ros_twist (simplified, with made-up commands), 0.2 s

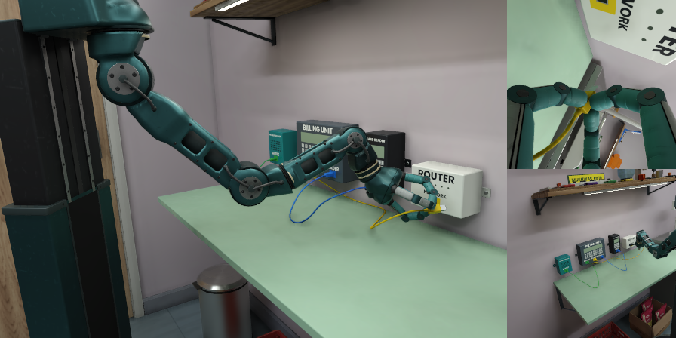R 717 149 114, 89 -27 -38, 28 -33 90, 8, tips 0 -15 136, 6 3 135, -13 8 137. Base. Camera 506 -772 420, -21 95 -22, 98 20 -6

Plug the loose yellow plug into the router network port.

twist: {linear: {x: -0.022, y: 0.043, z: 0.022}, angular: {x: -0.61, y: -0.16, z: 0.33}}
gripper: {position: 0.000}
thumb: {thumb_x: 0.000, thumb_y: 0.000, thumb_z: 0.000}
index: {index_x: 0.000, index_y: 0.000, index_z: 0.000}
middle: {middle_x: 0.000, middle_y: 0.000, middle_z: 0.000}
cmd_vel: {linear: {x: 0.000, y: 0.000}, angular: {z: 0.00}}
